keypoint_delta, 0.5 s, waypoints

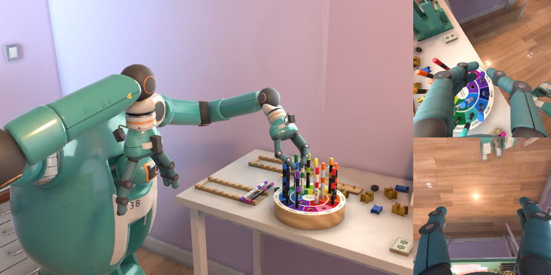R -143 430 893, 0 100 0, 60 1 80, 126, tips 0 -75 146, 12 74 147, -12 74 147. L 246 561 1331, 28 70 -66, -93 3 -36, 15, tips 0 16 145, 12 -14 146, -12 -17 147. Base. Camera 764, -2 33 94, 100 5 0

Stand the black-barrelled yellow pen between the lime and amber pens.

R500500500500500500499500500 L484483614524536555530507535t500500500i500499501m500501500 B500500500
